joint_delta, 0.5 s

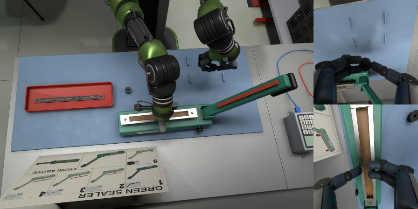R joints -21 26 70 -15 -58 -157, 660 -26 950, 0 0 -100, -100 -2 0, 10, tips 0 -16 128, 12 11 127, -12 11 127. L joints -15 10 103 -42 -109 -104, 514 176 1007, -1 -1 -100, 23 97 -1, 16, tips 0 18 129, 12 -16 130, -12 -15 130. Torso joints 757. Base. Camera 876 -109 1756, -31 9 -95, 10 99 6

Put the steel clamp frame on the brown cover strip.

R500500496498506503490t500510496i500498500m500497500 L500499503500499500485t500493497i500507497m500505498 B500500500
